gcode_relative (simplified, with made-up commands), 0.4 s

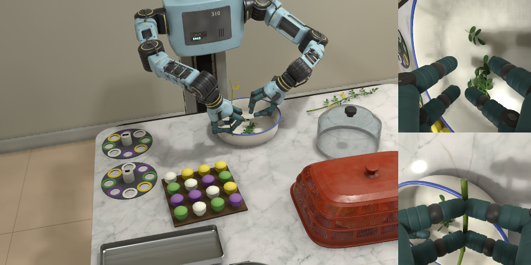R 600 -23 842, -11 40 -91, -16 -91 -38, 0, tips 19 -6 109, 19 6 109, -19 6 109, -19 -6 109. L 493 87 832, -18 -68 -71, 18 68 -71, 31, tips 18 32 131, 19 -15 131, -19 -12 132, -19 8 129. Base. Camera 1951 -305 1786, -82 10 -57, 18 98 -9

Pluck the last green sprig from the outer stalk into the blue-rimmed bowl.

T1 G91 G1 X-56.5 Y-62.8 Z3.7 A-4.1 B-1.5 C24.2 S0.3
T2 G91 G1 X-7.4 Y54.2 Z62.1 A0.0 B-0.1 C2.8 S32.3
T2 M100 (thumb) 0.0 -4.7 0.0
T2 M100 (index) 0.0 -7.8 0.0
T2 M100 (middle) 0.0 -11.2 -1.0
T2 M100 (ring) 0.0 14.3 1.0
